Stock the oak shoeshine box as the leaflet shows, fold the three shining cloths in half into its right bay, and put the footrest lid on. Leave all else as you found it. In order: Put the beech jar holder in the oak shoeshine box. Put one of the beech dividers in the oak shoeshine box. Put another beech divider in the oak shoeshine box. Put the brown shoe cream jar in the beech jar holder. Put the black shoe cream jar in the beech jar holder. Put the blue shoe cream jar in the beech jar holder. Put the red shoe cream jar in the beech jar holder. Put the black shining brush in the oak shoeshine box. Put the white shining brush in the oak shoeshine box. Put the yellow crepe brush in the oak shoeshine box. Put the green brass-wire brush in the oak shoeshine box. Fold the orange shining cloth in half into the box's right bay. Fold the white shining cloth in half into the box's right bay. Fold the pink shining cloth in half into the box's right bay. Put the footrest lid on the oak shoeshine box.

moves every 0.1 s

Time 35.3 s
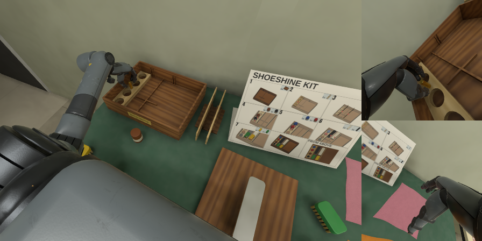C556 R661604261499600500548501588096t517487622i529606623m506607625r482607621e596602188 L437649406503600509437509423029t517476624i526430625m506430625r487460566e420606296 E529556

L501492500
L501483500
L500474499
L501470498500501500500t500498500i500502500m500502500
L503474498500504501500t500495499i500503499m500503499
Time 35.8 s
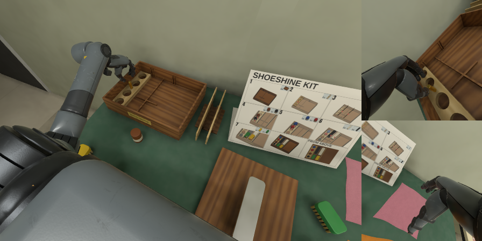C556 R661604261499600500548501588096t517487622i529606623m506607625r482607621e596602188 L438638406503600509436509424027t517475623i525431625m506431625r487460566e418605297 E529556

L505481498500507501500t500498500i500502500m500502500
L511486496501510502500
L517489493501513503500
L525492488501515503500
L531493485500515502500
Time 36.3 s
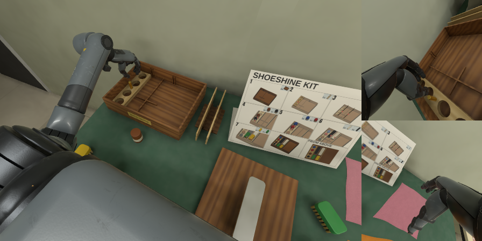C556 R661604261499600500548501588096t517487622i529606623m506607625r482607621e596602188 L447632401500599511421507440025t517474623i525433625m506432625r487460566e416603298 E529556

L535493483500515503500
L538494482501515503500e506504500
L540496480501515503500
L541497479500514502500
L540497480500514502500
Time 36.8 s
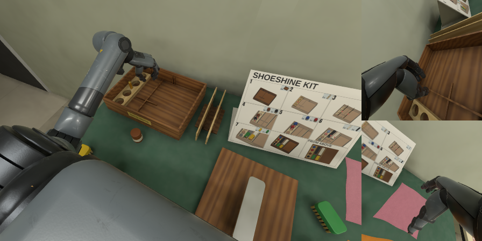C556 R661604261499600500548501588096t517487622i529606623m506607625r482607621e596602188 L467629391498599512407503463025t517474623i525433625m506432625r487460566e418605298 E529556

L539498481501515503500
L537499482501515502500
L534500482501514501500
L533501482502513500500
L532503482502512500500
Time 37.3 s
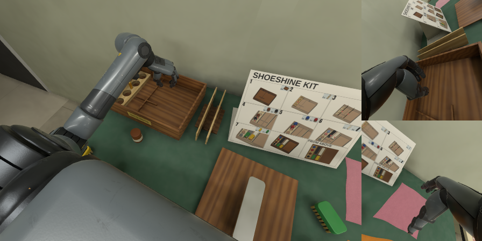C556 R661604261499600500548501588096t517487622i529606623m506607625r482607621e596602188 L487629381499599516401500489025t517474623i525433625m506432625r487460566e421605300 E529556

L532504482502512500500
L532505483502512499500
L532506483502513499500e512505501
L532506482502512500500
L532508481502512500500
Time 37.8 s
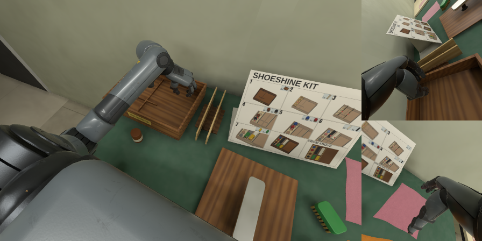C556 R661604261499600500548501588096t517487622i529606623m506607625r482607621e596602188 L504632372503598520401501511025t517474623i525433625m506432625r487460566e426608300 E529556

L532509481503512499500
L532510482503512499500
L532511482502512500500
L530511483502512500500
L527510484502510499500
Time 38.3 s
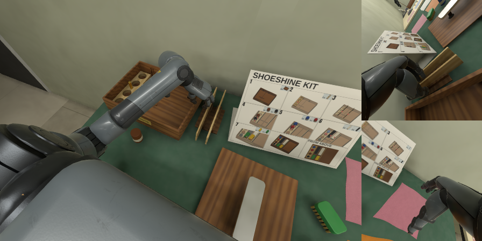C556 R661604261499600500548501588096t517487622i529606623m506607625r482607621e596602188 L521637362508597523406500533025t517474623i525433625m506432625r487460566e432609302 E529556

L520508488501508499500
L514506491501506500500
L508503495
hold
hold
hold
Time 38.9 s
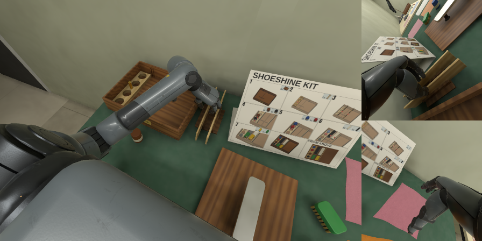C556 R661604261499600500548501588096t517487622i529606623m506607625r482607621e596602188 L526639359510597524408500540025t517474623i525433625m506432625r487460566e435610303 E529556

L499503500
L499505500
L499508501
L500510501
L500512500
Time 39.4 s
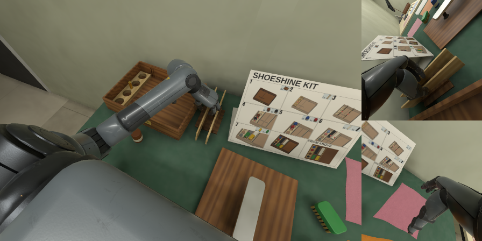C556 R661604261499600500548501588096t517487622i529606623m506607625r482607621e596602188 L526643359510597524408500540025t517474623i525433625m506432625r487460566e435610302 E529556

L499513500500500499500e502504495
L499512501e502504495
L499511501
L500509500
L500506500
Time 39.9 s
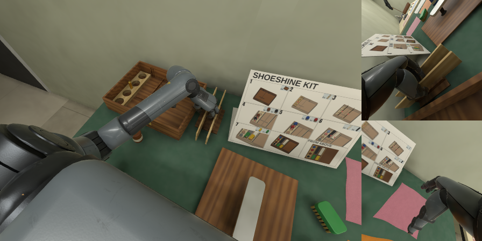C556 R661604261499600500548501588096t517487622i529606623m506607625r482607621e596602188 L526649359511597524408501540025t517474623i525433625m506432625r487460566e436611300 E529556

hold
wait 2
Lt500496500i499506500m500506500
hold
Lt500496500i499506500m500506500
Lt500496500i499506500m500506500
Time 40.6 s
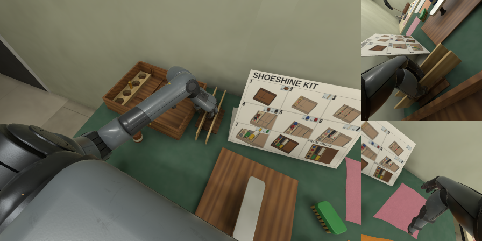C556 R661604261499600500548501588096t517487622i529606623m506607625r482607621e596602188 L526649359511597524408501540015t517470623i525438625m506438625r487460566e436611300 E529556

Lt500496500i499506500m500506500
Lt500496500i499507499m500506499
Lt500496500i499507499m500506499
Lt500496500i500502500m500505500
Lt500499500m500501500
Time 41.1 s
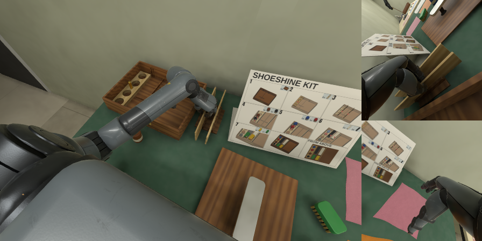C556 R661604261499600500548501588096t517487622i529606623m506607625r482607621e596602188 L526649359511597524408501540003t517466624i524445625m506446625r487460566e436611300 E529556

Lt501489496i500506497m500505497r500500499
Lt503477490i499513494m500510493r500500497
Lt504469485i499517492m500515491
Lt504471487m500514492r500500497
Lr500500497
Lr500500497
